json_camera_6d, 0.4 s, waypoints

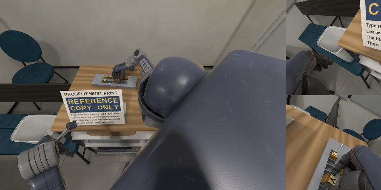R -177 -106 810, -24 71 67, -97 -24 -10, 6, tips 17 33 124, 15 62 125, 7 44 67, -10 42 60, -22 41 55. L -353 230 501, 0 59 81, 88 38 -28, 96, tips 15 12 123, 21 -106 124, 4 -106 125, -13 -107 122, -28 -104 102. Base. Head -62 54. Camera 638, 0 -59 -81
{"right": {"position": [-0.177, -0.106, 0.810], "rotation": [-0.091, 0.666, -0.740, -0.966, -0.240, -0.098], "gripper": 0.006, "thumb": [0.017, 0.033, 0.124], "index": [0.015, 0.062, 0.125], "middle": [0.007, 0.044, 0.067], "ring": [-0.010, 0.042, 0.060], "little": [-0.022, 0.041, 0.055]}, "left": {"position": [-0.353, 0.230, 0.501], "rotation": [0.468, -0.715, 0.519, 0.884, 0.379, -0.275], "gripper": 0.096, "thumb": [0.015, 0.012, 0.123], "index": [0.021, -0.106, 0.124], "middle": [0.004, -0.106, 0.125], "ring": [-0.013, -0.107, 0.122], "little": [-0.028, -0.104, 0.102]}, "base": [0.000, 0.000, 0.000], "head": [-1.083, 0.943]}

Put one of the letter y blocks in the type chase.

{"right": {"position": [-0.182, -0.101, 0.812], "rotation": [-0.118, 0.766, -0.632, -0.993, -0.109, 0.053], "gripper": 0.000, "thumb": [0.017, 0.037, 0.123], "index": [0.016, 0.057, 0.124], "middle": [0.007, 0.044, 0.068], "ring": [-0.010, 0.042, 0.059], "little": [-0.021, 0.040, 0.055]}, "left": {"position": [-0.353, 0.230, 0.501], "rotation": [0.468, -0.716, 0.518, 0.884, 0.380, -0.274], "gripper": 0.096, "thumb": [0.015, 0.012, 0.123], "index": [0.021, -0.106, 0.124], "middle": [0.004, -0.106, 0.125], "ring": [-0.013, -0.107, 0.122], "little": [-0.028, -0.104, 0.102]}, "base": [0.000, 0.000, 0.000], "head": [-1.081, 0.942]}
